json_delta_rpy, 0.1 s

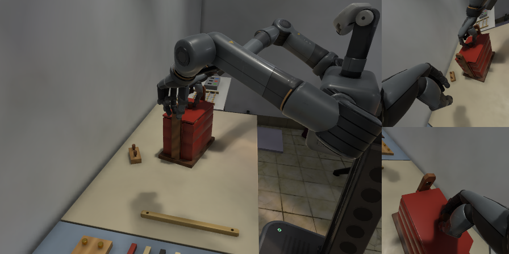R 574 142 210, -1 0 -100, 86 52 -1, 15, tips 17 31 123, 25 64 124, 6 62 124, -14 43 56. L 480 421 304, 0 0 -100, -88 48 0, 19, tips 17 -29 124, 25 -65 125, 6 -65 124, -13 -40 67. Base. Camera 114 1053 636, 40 -79 -46, -89 -46 4

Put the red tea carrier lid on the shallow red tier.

{"right": {"position": {"x": 0.5, "y": 0.4, "z": -1.3}, "grip": 0.00}}
